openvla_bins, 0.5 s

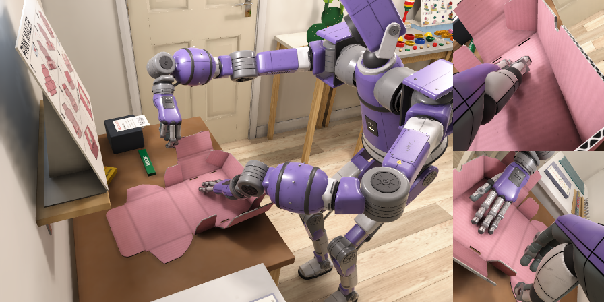R -176 -33 1064, -21 84 50, 44 54 -72, 23, tips 16 29 123, 23 68 125, 6 68 124, -10 40 65. L 8 173 1042, -3 82 58, 63 46 -62, 34, tips 55 -104 74, 27 -146 93, 5 -159 94, -17 -147 95. Base. Camera 1538, 2 -81 -59

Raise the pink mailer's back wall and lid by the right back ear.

131 169 123 124 120 129 83 128 124 129 129 130 129 128 130 129 128 128 128 128 129 129 128 128 128 52 128 128 128 128 128 128 128 129 130 127 129 128 128 128 128
